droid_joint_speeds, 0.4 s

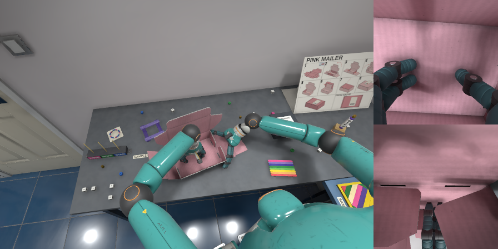R joints 56 35 -52 81 93 -55 -148, 489 15 19, 1 73 -68, -100 -4 -5, 126, tips 0 -102 125, 12 94 134, -12 96 132. L joints 74 43 -71 87 77 -82 -30, 490 133 19, 0 -1 -100, -2 100 -1, 50, tips 0 34 146, 12 -33 147, -12 -33 147. Torso joints 478. Base. Camera 146 251 848, 54 -16 -83, -36 -93 -5

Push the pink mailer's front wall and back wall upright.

[0.01, 0.03, 0.00, 0.04, -0.03, 0.00, 0.06, 0.00, 0.000, 0.003, 0.003, 0.000, -0.021, 0.014, 0.000, 0.013, -0.009, 0.00, 0.00, 0.00, 0.00, 0.00, 0.00, 0.00, 0.57, 0.000, 0.000, 0.000, 0.000, 0.000, 0.000, 0.000, 0.000, 0.000, 0.000, 0.000, 0.000, 0.000]
